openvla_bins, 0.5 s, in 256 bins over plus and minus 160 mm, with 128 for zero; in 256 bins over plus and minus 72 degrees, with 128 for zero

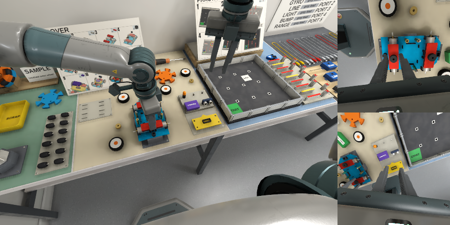R 169 -152 542, 0 60 80, 97 19 -14, 32. L -68 38 601, 0 60 80, -37 -74 56, 33. Base. Camera 588, 0 -60 -80

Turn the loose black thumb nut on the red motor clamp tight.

128 128 128 128 128 128 63 128 128 128 128 66 45 63 128 128 128
